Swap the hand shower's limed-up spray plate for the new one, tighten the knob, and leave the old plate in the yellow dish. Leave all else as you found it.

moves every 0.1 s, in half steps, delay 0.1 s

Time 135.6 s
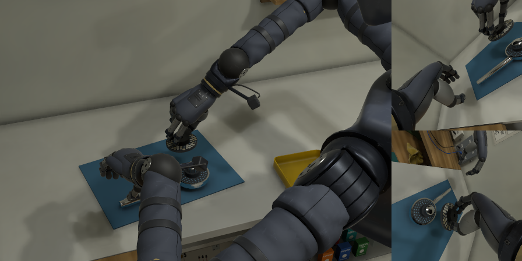C536 R492697524469592523430495429029t515526624i524572626m506567625r490543556l478542551e590622568 L461695476470593522539533414044t515483624i521424625m504424625r487423622l472422610e489666365

R510494499 B453501455
R508492497 B446502447
R503496497 B446502444
L497500500500502500500 B451501448
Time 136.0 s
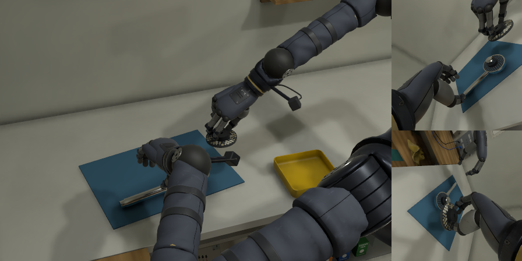C536 R524697527473592528419494442029t515526624i524572626m506567625r490543556l478542551e628621553 L485694484474593527525533409044t515483624i521424625m504424625r487423622l472422610e493666371

B461500459
B474499473
L496502500 B489499489
R493504500 L493504500
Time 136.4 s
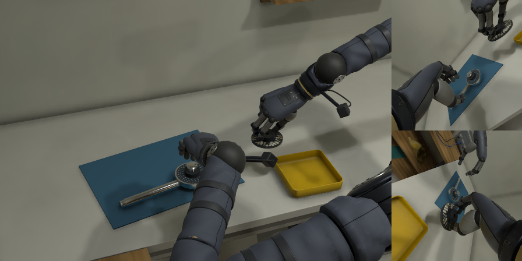C536 R544696525476592531413494451029t516526624i524572626m506567625r490543556l478542551e646622543 L502694487477593530514533407044t515483624i521424625m504424625r487423622l472422610e496666373

hold
hold
hold
hold
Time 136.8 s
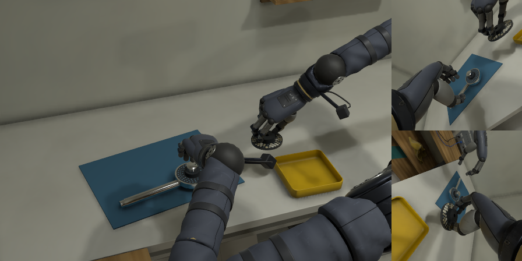C536 R543697525476592531413494451029t516526624i524572626m506567625r490543556l478542551e646622543 L501695487477593530514533407044t515483624i521424625m504424625r487423622l472422610e496666372

hold
L498502499500498500500
L500500500
hold
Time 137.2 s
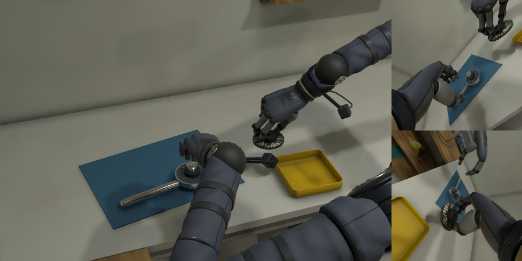C536 R544697525476592531413494451029t516526624i524572626m506567625r490543556l478542551e646622543 L501695487477593530514533407044t515483624i521424625m504424625r487423622l472422610e496666372

L501500498 B500500500 E500502
E498519
E495549
Rt501513497i498488497m501498499 L500500500 E492580
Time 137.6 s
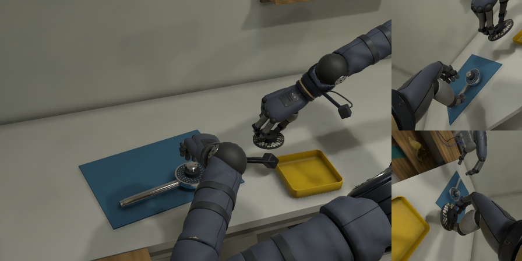C536 R544697525476592531413494451029t516526624i524572626m506567625r490543556l478542551e646622543 L501695487477593530514533407044t515483624i521424625m504424625r487423622l472422610e496666372

E490598
E490595
E493570
hold
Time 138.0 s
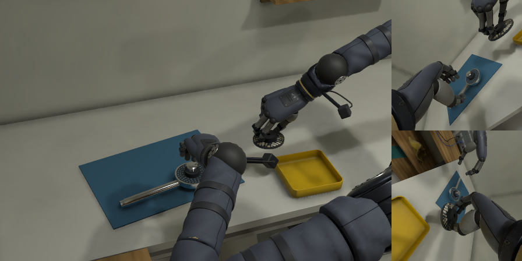C536 R544697525476592531413494451029t515526624i524571626m506568624r490543556l478542551e646622543 L501695487477593530514533407044t515483624i521424625m504424625r487423622l472422610e496666372

hold
hold
hold
hold
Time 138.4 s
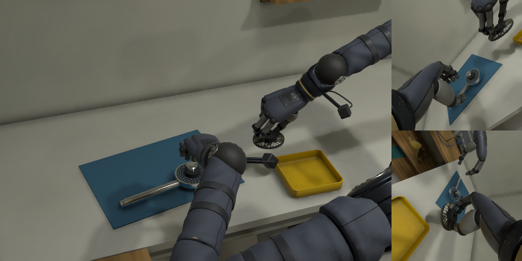C536 R544697525476592531413494451029t515526624i524571626m506568624r490543556l478542551e646622543 L501695487477593530514533407044t515483624i521424625m504424625r487423622l472422610e496666372

hold
R505500498
R528500494500502500500
R556500489500504500500
R581504484500504500500
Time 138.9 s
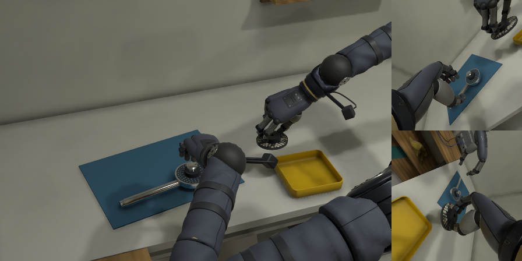C536 R548697524477592531413494452029t515526624i524571626m506568624r490543556l478542551e648622543 L501695487477593530514533407044t515483624i521424625m504424625r487423622l472422610e496666372

R593512481500504500500
R582534482500506500500t503515496i498487497m500496499
R559554486500506500500t503518495i498486496m500495498
R536556492t503515496i498487497m500496499
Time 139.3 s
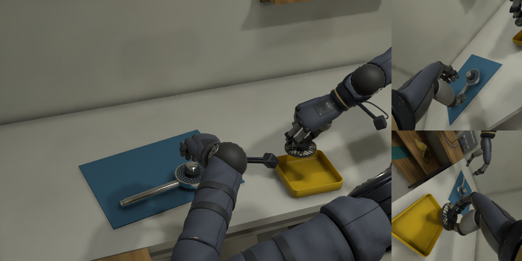C536 R567704520477592533411494456029t515526624i524571626m506567624r490543556l478542551e667632546 L501695487477593530514533407044t515483624i521424625m504424625r487423622l472422610e496666372

R520544497498502499500t502513497i498489497m500498499
R510524498
hold
hold
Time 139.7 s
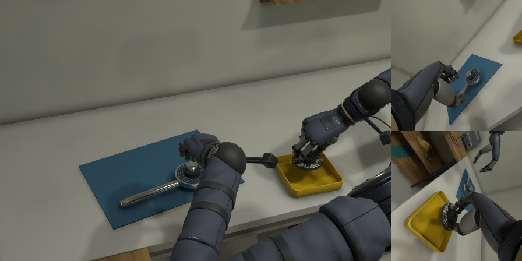C536 R569710520478592532410494457029t515525624i524572625m506567624r490543556l478542551e669637546 L501695487477593530514533407044t515483624i521424625m504424625r487423622l472422610e496666372

hold
R503520504
R503538506
R504544505
R502540501
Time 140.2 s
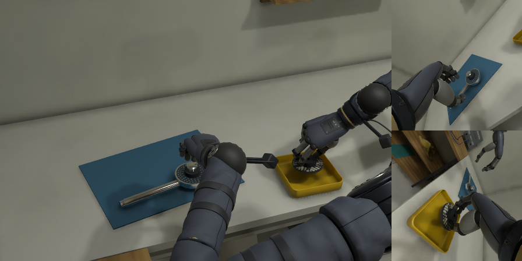C536 R570715520478592532410494457029t515525624i524572625m506567624r490543556l478542551e669641546 L501695487477593530514533407044t515483624i521424625m504424625r487423622l472422610e496666372

R500536500
R500528500e496516500
R500520500
R500512500
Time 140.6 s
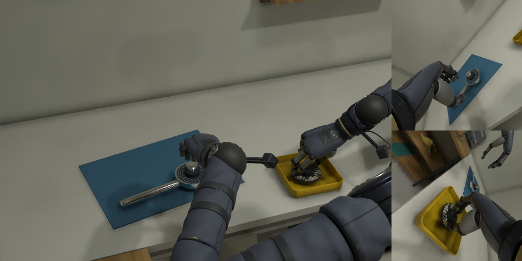C536 R570721521478592532410494456029t515525624i524572625m506567624r490543556l478542551e669645546 L501695487477593530514533407044t515483624i521424625m504424625r487423622l472422610e496666372

R500506500
Rt502515496i498488497m501497500
Rt502517496i498487497m501496500
Rt502519494i498486496m500495499
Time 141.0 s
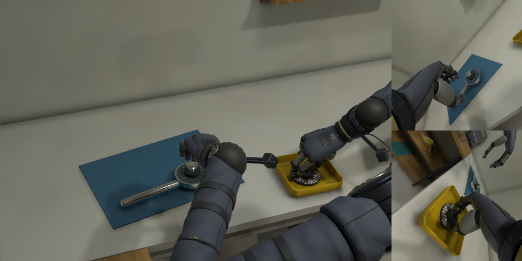C536 R570723521478592532410493456029t516525624i523571625m506567624r490543556l478542551e668646546 L501695487477593530514533407044t515483624i521424625m504424625r487423622l472422610e496666372

Rt501516496i499489497m500496499
Rt500505499i500496500m500499500
R502500501500498500500t500499500i500501500m500501500
R500498500500500500500t500498500i500502500m500503500
R500498500t500497500i500503500m500504500
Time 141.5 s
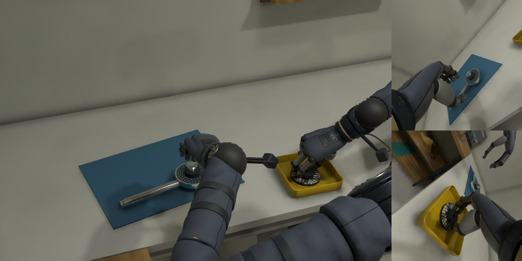C536 R570723521477592532411493456031t515523624i524573626m506567624r490543556l478542551e669646546 L501695487477593530514533407044t515483624i521424625m504424625r487423622l472422610e496666372

R501496498t500496500i500504500m500505500
R500492500t500493500i500506500m500507501r500498504l500498503
R500482500i500503500m500506501r500499504l500499503
R500470500m500505501r500498507l501498506
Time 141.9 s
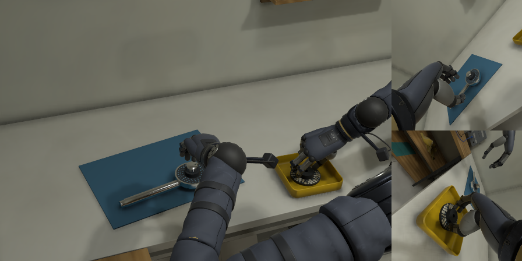C536 R570722521478592532410493456043t515518624i524578625m506575624r490541558l478541552e669645546 L501695487477593530514533407044t515483624i521424625m504424625r487423622l472422610e496666372

R500458500l501499503
R502450501500502500500r500500504l501498503
R504438509495508504500r500500502l500499503
R507428517491514509500r500500502l500500502
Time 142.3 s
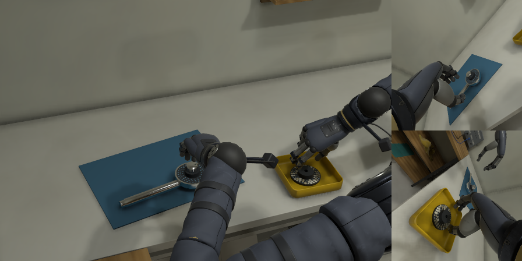C536 R570712521478592532410493458047t515516624i524578625m506578625r490540564l479539557e671638546 L501695487477593530514533407044t515483624i521424625m504424625r487423622l472422610e496666372

R511422531487518511500r500500502l500500502e544458489
R515426540487520511500e552462487
R519448550487520511500
R522474557488516510500
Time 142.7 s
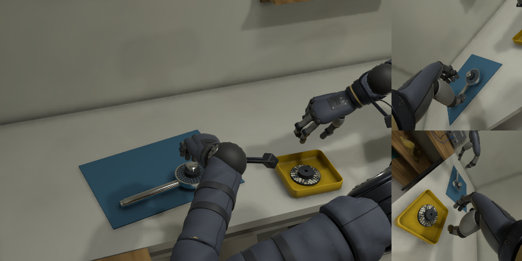C536 R573696528474593527406482471047t515516624i524578625m506578625r490540566l479539559e682632543 L501695487477593530514533407044t515483624i521424625m504424625r487423622l472422610e496666372

R520490551492512507500
R514498537495508504500
R506500519498504504500
hold
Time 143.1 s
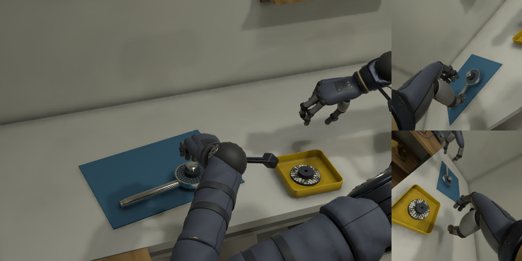C536 R576694537471593524405476480047t515516624i524578625m506578625r490540566l479539559e688632541 L501695487477593530514533407044t515483624i521424625m504424625r487423622l472422610e496666372

R500500500
hold
hold
hold
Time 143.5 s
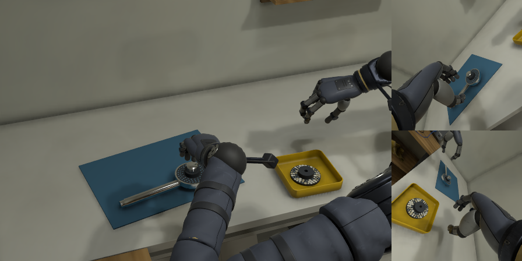C536 R576694537471593524405475480047t515516624i524578625m506578625r490540566l479539559e689632541 L501695487477593530514533407044t515483624i521424625m504424625r487423622l472422610e496666372

hold
hold
hold
hold
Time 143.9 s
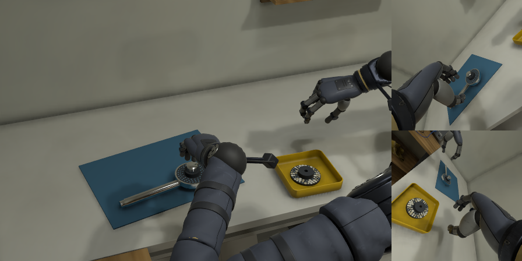C536 R576694537471593524405475480047t515516624i524578625m506578625r490540566l479539559e689632541 L501695487477593530514533407044t515483624i521424625m504424625r487423622l472422610e496666372

done
